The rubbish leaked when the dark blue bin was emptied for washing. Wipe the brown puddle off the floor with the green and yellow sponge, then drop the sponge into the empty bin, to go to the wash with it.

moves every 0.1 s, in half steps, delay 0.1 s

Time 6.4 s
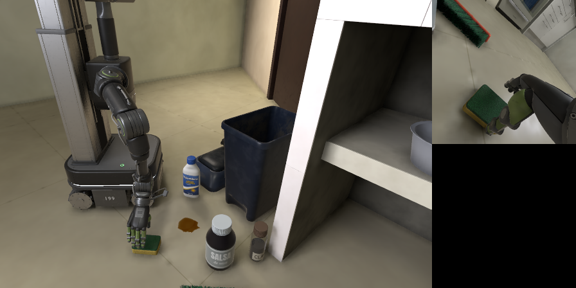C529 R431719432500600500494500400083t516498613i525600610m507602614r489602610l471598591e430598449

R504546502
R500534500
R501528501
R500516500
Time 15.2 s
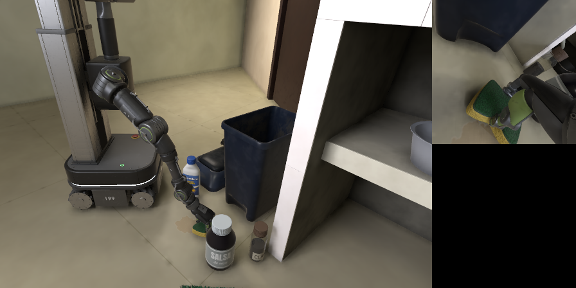C529 R495727460500600500596500472045t516510614i525574614m507569615r489572612l472567599e440611473

R489428488
R484406488500502497500
R482386486499500496500
R482382489
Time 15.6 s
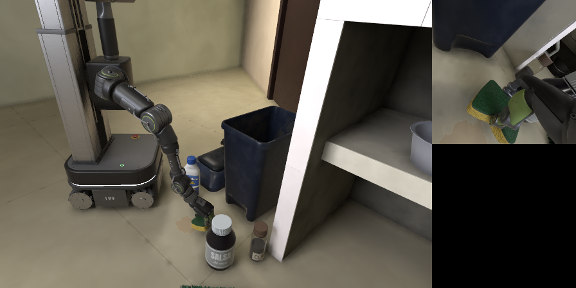C529 R493710458503600500596497471045t516511614i525575614m507569615r489572612l472567599e445591464

R484380490499500499500
R485378492
R489380494500500497500
R492378497500500497500
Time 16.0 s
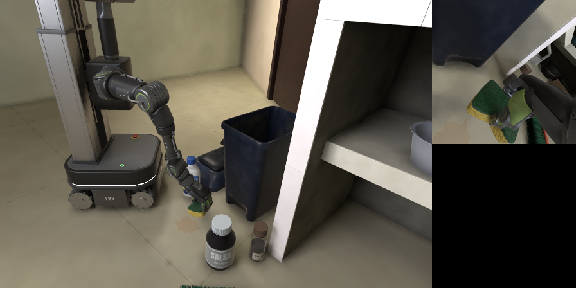C529 R490690456504600499596496472045t516511614i525575614m507569615r489572612l472567599e444574459

R496378498
R497376500499500499500
R501378501
R504378504499500499500
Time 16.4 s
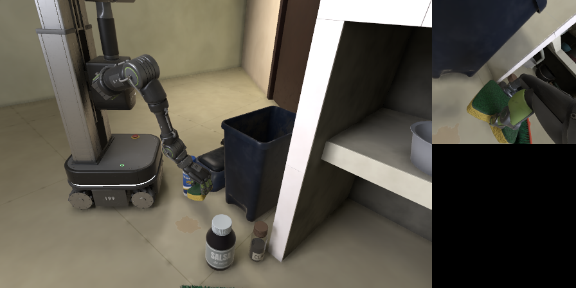C529 R490663456506600499596494472044t516511614i525575614m507569615r489572612l472567599e436547459

R508376509499500499500
R511378512499500499500
R516380515499500499500
R523380517500500497500
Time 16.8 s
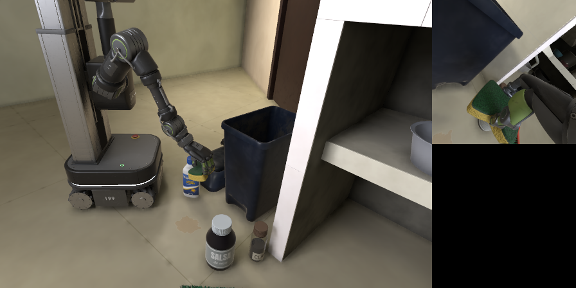C529 R492640458508600498596492472044t516511614i525575614m507569615r489572612l472567599e425529469

R526382520499500496500
R530388525
R536388532499500499500
R543392537499500499500
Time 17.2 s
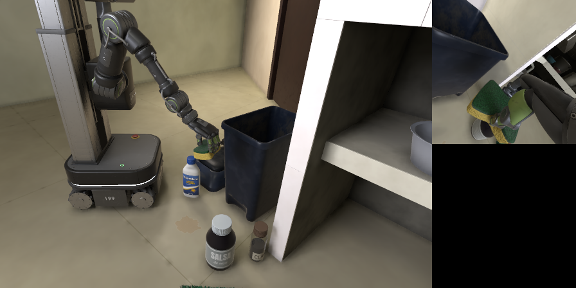C529 R497620461510600497595490472044t516511614i525575614m507569615r489572612l472567599e418521478

R550396541499500496500
R555402545
R561410551500500497500
R569416557
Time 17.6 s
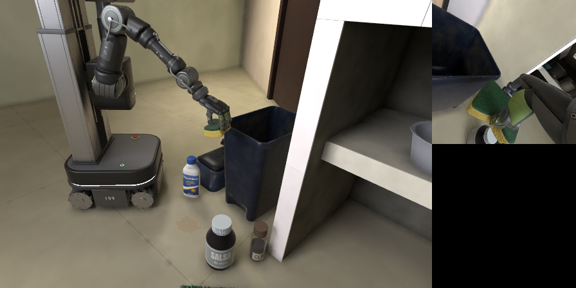C529 R509598471511599497595488472044t516511614i525575614m507569615r489572612l472567599e414517495

R576432561499500496500
R581446565
R586464571
R589480574499500496500
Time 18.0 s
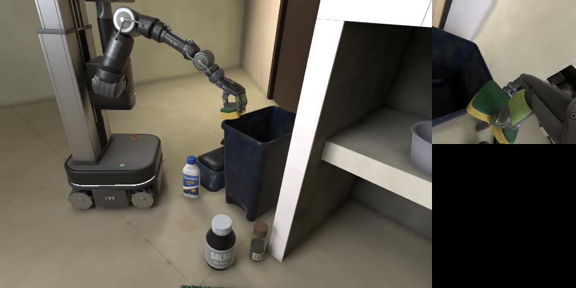C529 R522587481513599496595487472044t516511614i525575614m507569615r489572612l472567599e419520503

R590506575
R589528574499500496500
R581552567499500496500e567568518
R573568558e563572511
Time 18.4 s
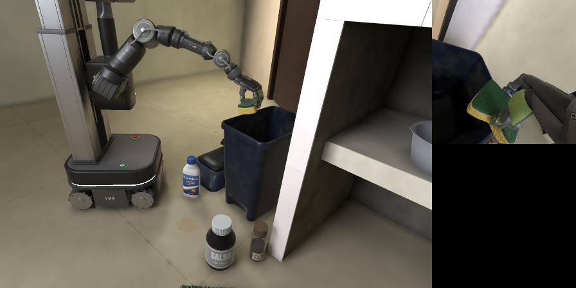C529 R542591497514599496595485472044t516511614i525575614m507569615r489572612l472567599e435533512

R561578548499500496500e555572510
R549580540499500496500
R535570528
R523550517499500496500
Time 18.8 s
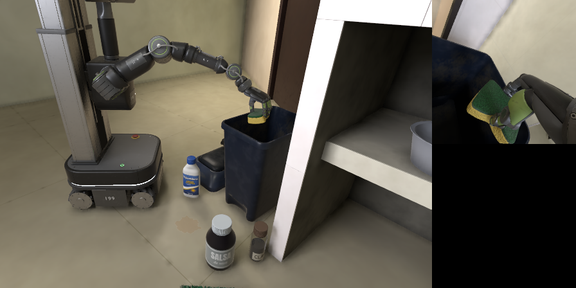C529 R552607506515599495594484472044t516511614i525575614m507569615r489572612l472567599e445547514

R511524506
R503506503
hold
hold
